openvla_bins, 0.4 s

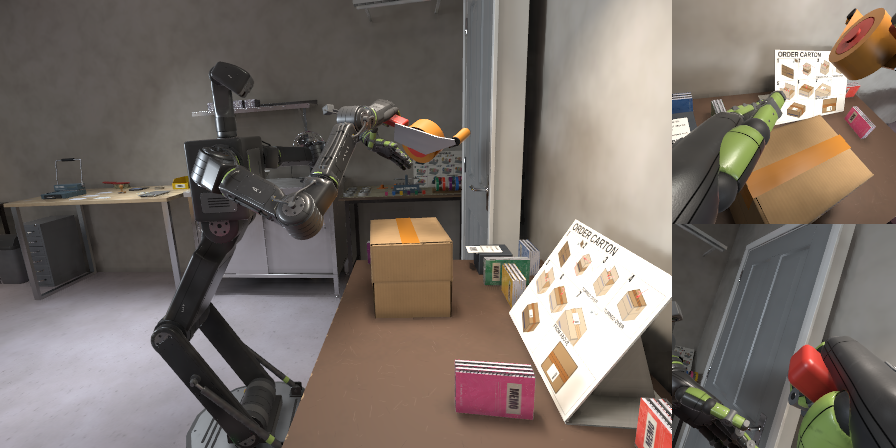R 146 -295 1213, 33 34 88, 49 -86 15, 61, tips 15 -36 106, 20 41 64, 5 39 65, -10 33 61, -21 39 65. L 140 -202 1338, -29 79 -54, -93 -10 35, 28, tips 55 -104 75, 26 -141 100, 5 -153 102, -17 -145 97, -40 -123 85. Base. Camera 528, -7 -97 -23

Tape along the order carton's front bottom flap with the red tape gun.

140 105 110 175 133 163 170 128 128 128 128 128 128 128 128 128 128 128 128 128 128 128 118 148 123 151 152 89 76 128 128 128 128 128 128 128 128 128 128 128 128 128 128 128 128 128 128
